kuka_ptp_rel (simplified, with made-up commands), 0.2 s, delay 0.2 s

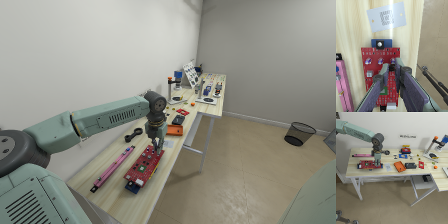R joints -30 110 80 115 68 90 -29, 588 -217 83, 0 0 -100, -84 -54 0, 12. Torso joints 618. Base. Camera 232 -48 521, 72 -46 -52, -54 -84 0

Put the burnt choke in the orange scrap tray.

PTP_REL {A1 6.79, A2 -0.40, A3 2.72, A4 -8.84, A5 1.11, A6 0.73, A7 2.43}
GRIP(0.1)
